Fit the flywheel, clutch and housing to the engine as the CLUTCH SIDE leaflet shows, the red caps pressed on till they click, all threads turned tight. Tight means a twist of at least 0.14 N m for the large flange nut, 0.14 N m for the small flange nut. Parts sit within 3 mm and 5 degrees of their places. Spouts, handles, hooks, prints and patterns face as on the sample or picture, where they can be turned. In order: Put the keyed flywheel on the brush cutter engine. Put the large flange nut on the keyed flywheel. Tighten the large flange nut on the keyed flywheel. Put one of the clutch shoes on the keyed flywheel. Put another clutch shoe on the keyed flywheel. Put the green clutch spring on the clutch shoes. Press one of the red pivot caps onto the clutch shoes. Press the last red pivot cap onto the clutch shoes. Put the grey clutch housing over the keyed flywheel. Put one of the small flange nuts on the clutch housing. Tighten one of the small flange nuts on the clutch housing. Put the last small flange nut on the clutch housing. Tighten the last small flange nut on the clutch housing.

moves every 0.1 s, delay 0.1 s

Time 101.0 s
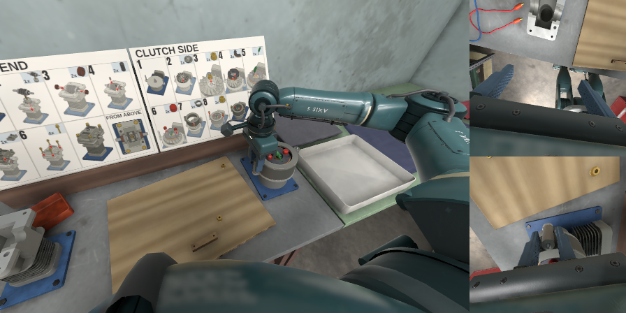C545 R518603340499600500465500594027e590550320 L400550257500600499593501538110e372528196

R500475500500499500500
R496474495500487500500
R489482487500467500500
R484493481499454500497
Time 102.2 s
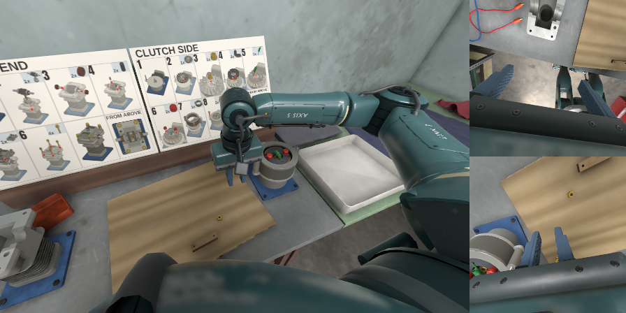C545 R502601322500600498408499460024e577550325 L400550257500600499593501538110e372528196

R483521481500449501500
R484523481500449501500e481507503
R484525481500451501500e481505503
R487521486500462500500e483506502
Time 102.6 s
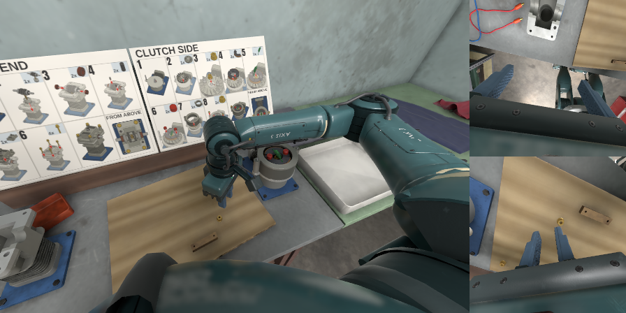C545 R494611313500600499465499407024e568554327 L400550257500600499593501538110e372528196

R493515492500478500500e491507500
R497509496500490501500
hold
hold
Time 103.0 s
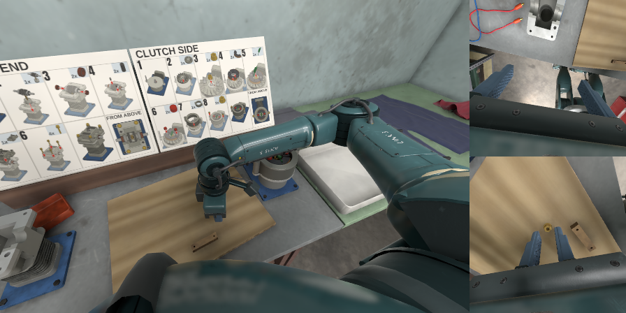C545 R491619309500600499503499400024e563557327 L400551257500600499593501538110e372528196

hold
R500504501500497500500
R500509501500494500500
R500511501500495500500
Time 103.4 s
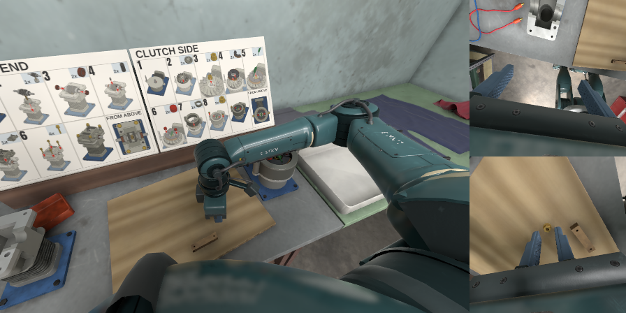C545 R491620309500600499506499400024e563557327 L400551257500600499593501538110e372528196

R500511500
R500509500
R500505500
R500502500
